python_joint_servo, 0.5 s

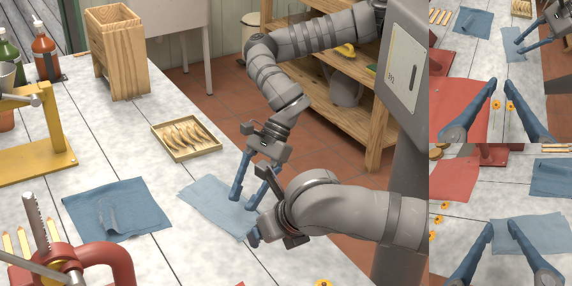R joints 74 12 -88 110 -164 88 35, 505 141 936, 49 38 -78, 63 -78 1, 35. L joints 68 80 -65 104 -87 81 -74, 501 349 1020, 21 -58 -79, -94 -34 0, 18. Camera 640 1046 1701, -7 -83 -55, -99 10 -3
right.servo_j([1.294, 0.216, -1.534, 1.911, -2.865, 1.538, 0.614])
right.gripper.move(0.035)
left.servo_j([1.188, 1.392, -1.133, 1.818, -1.525, 1.416, -1.294])
left.gripper.move(0.018)

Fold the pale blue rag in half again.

right.servo_j([1.303, 0.197, -1.579, 1.893, -2.874, 1.516, 0.683])
left.servo_j([1.190, 1.391, -1.134, 1.817, -1.528, 1.420, -1.294])
